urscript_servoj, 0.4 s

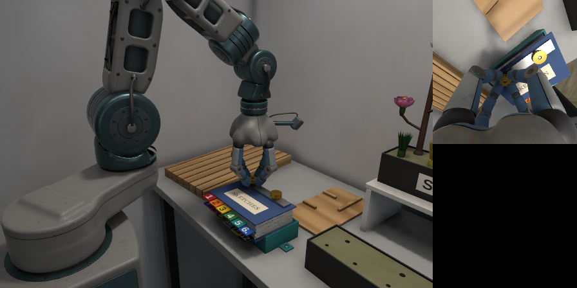R joints -24 33 6 131 0 43 167, 491 22 105, 0 0 -100, -100 -7 1, 18, tips 0 -19 157, 19 0 157, 0 18 157, -18 0 157. Torso joints 586. Base. Camera 5 -503 471, 55 75 -37, 80 -60 -2
servoj([-0.4200, 0.5779, 0.1129, 2.2900, 0.0042, 0.7435, 2.9062])
rq_move(227)
set_thumb([0.000, -0.019, 0.157])
set_index([0.019, 0.000, 0.157])
set_middle([0.000, 0.018, 0.157])
set_ring([-0.018, 0.000, 0.157])
set_torso([0.586])
set_base([0.000, 0.000, 0.0000])

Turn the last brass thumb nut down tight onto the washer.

servoj([-0.3250, 0.4403, 0.0859, 2.3223, -0.0020, 0.7383, 2.2717])
rq_move(213)
set_thumb([0.000, -0.024, 0.157])
set_index([0.024, 0.000, 0.157])
set_middle([0.000, 0.023, 0.158])
set_ring([-0.023, 0.000, 0.157])
set_base([0.000, 0.000, -0.0002])
